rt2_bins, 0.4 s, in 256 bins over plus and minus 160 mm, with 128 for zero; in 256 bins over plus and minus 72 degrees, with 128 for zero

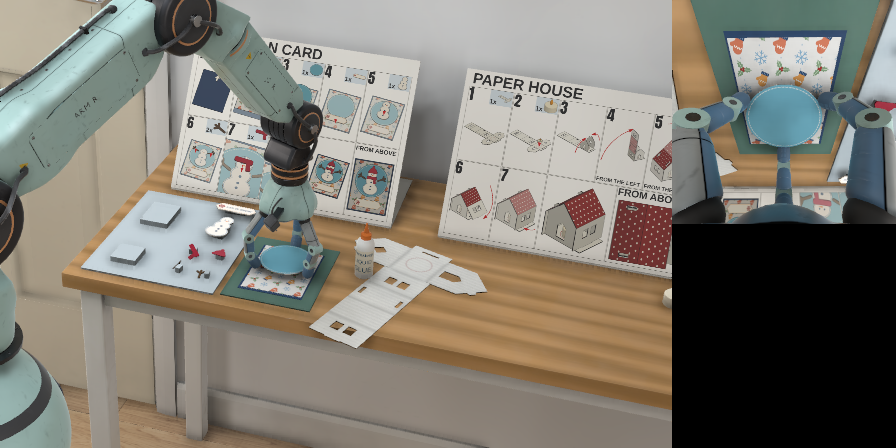R 557 -47 21, 0 0 -100, 18 98 0, 86, tips 0 -51 147, 44 25 146, -45 25 147. Base. Camera -719 -980 1014, 72 47 -50, 57 -82 5

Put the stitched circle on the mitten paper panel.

0 128 128 127 128 128 128 92 128 125 128 132 130 128 125 130 128 128 128 128
